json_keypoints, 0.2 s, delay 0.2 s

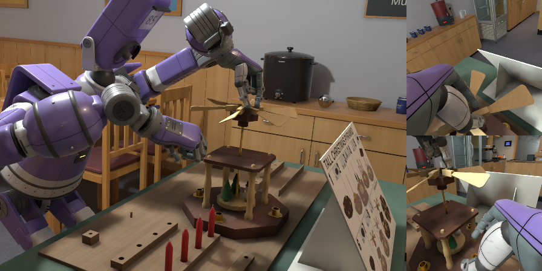R 489 -151 200, -10 59 -80, 93 35 14, 25, tips 15 18 124, 15 72 125, 7 43 75, -10 41 66. L 576 -6 317, 29 -14 -95, -46 -89 -1, 6, tips 16 -32 125, 16 -62 126, 7 -44 67, -10 -42 59. Base. Camera 913 -962 485, -42 87 -25, 89 45 6
{"right": {"points": [501.5, -222.5, 295.9, 468.1, -159.2, 197.0, 510.0, -143.6, 203.1], "thumb": [15.3, 17.6, 124.4], "index": [15.5, 72.3, 125.3], "middle": [6.5, 43.2, 74.6], "ring": [-9.9, 40.6, 65.9]}, "left": {"points": [542.1, 11.5, 430.3, 570.3, -17.4, 316.5, 582.6, 5.9, 316.7], "thumb": [15.5, -31.5, 124.5], "index": [16.0, -61.6, 125.7], "middle": [6.7, -44.0, 66.5], "ring": [-9.7, -42.1, 59.2]}, "base": [0.0, 0.0, 0.000]}

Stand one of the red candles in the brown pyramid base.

{"right": {"points": [579.4, -268.2, 218.2, 537.8, -196.3, 129.8, 571.1, -184.3, 131.0], "thumb": [15.2, 23.9, 124.0], "index": [15.4, 65.4, 124.9], "middle": [6.5, 43.2, 74.2], "ring": [-9.9, 40.6, 66.0]}, "left": {"points": [556.4, 40.1, 458.5, 564.6, 15.1, 340.3, 589.1, 36.3, 342.0], "thumb": [15.6, -27.0, 124.5], "index": [14.9, -66.1, 125.7], "middle": [6.8, -42.2, 71.6], "ring": [-9.7, -40.1, 65.8]}, "base": [0.0, -0.1, 0.000]}
